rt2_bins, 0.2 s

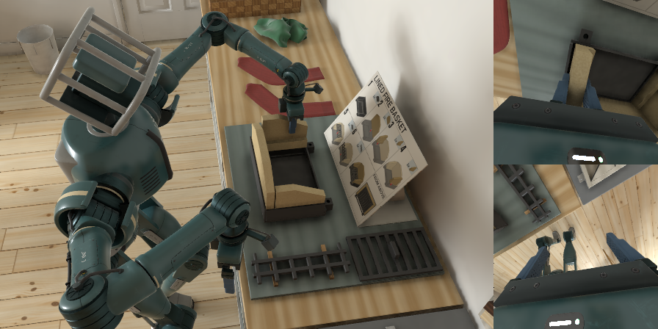R 373 -259 284, 0 -1 -100, 0 -100 1, 110. L 469 357 146, -1 0 -100, 26 -96 0, 25. Base. Camera 482 -799 1225, -9 67 -74, 99 13 -1

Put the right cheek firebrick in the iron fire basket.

0 128 128 128 128 128 128 0 126 129 126 128 128 128 255 128 128 128
